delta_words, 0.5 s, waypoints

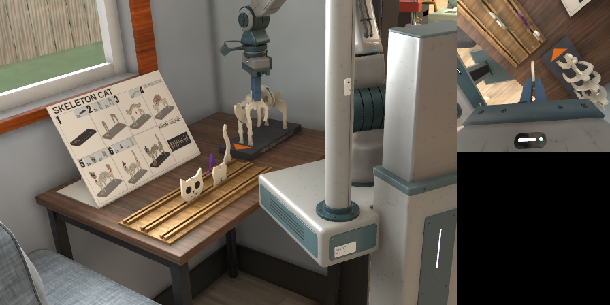R 50 456 1484, -1 100 -1, -28 1 96, 5. Base. Camera 1430, -3 39 92, 100 7 0

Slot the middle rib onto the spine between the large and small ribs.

R right 8 up 59 away 113 cw 34 close 5 B500500500
